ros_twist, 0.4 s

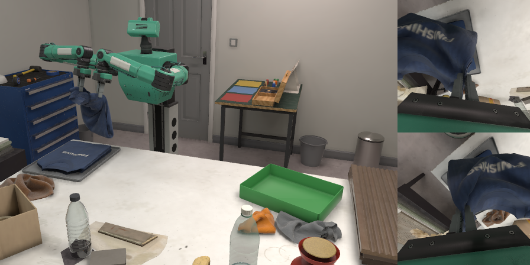R 453 -184 1165, 23 -6 -97, 25 97 0, 7. L 500 0 1168, 25 -7 -96, 25 97 -1, 7. Base. Camera 1966 1361 1687, -83 -43 -35, -46 89 2

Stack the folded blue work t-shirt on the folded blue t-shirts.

right_twist: {linear: {x: 0.019, y: -0.055, z: -0.001}, angular: {x: 0.02, y: -0.01, z: 0.47}}
right_gripper: {position: 0.007}
left_twist: {linear: {x: -0.070, y: -0.042, z: -0.001}, angular: {x: 0.00, y: -0.01, z: 0.49}}
left_gripper: {position: 0.007}
cmd_vel: {linear: {x: 0.000, y: 0.000}, angular: {z: 0.000}}
